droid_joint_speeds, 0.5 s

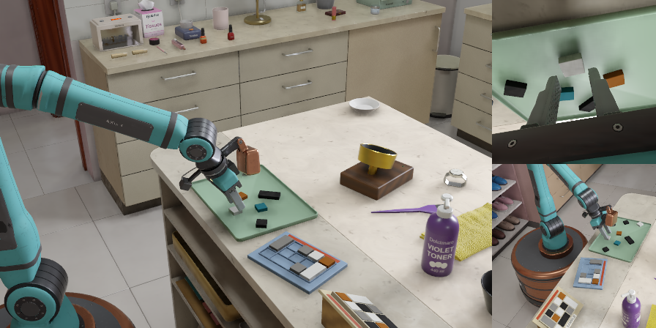R joints 40 -11 124 16 46 -37, 502 -314 36, 41 -9 -91, 20 98 0, 35. Camera -371 -1311 849, 60 65 -47, 73 -69 -3

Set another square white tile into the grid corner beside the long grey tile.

[0.00, 0.01, 0.01, 0.01, -0.02, -0.01, 0.68]
